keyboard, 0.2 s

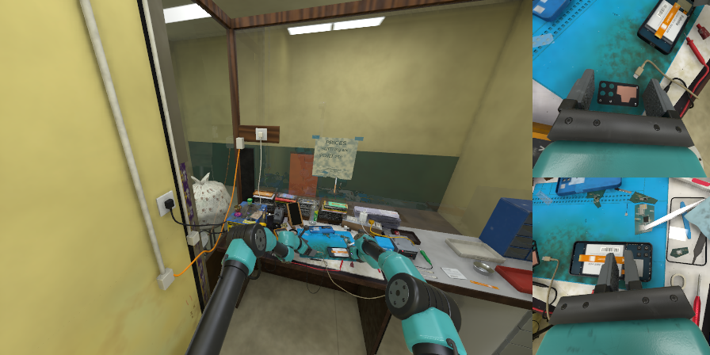R 469 728 767, -10 57 82, 99 -1 12, 13. L 249 754 808, 76 57 31, 37 0 -93, 76. Camera 780, 0 37 93, 100 0 0

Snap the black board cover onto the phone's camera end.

R> a7 r4 w1 z36 L> a1 r6
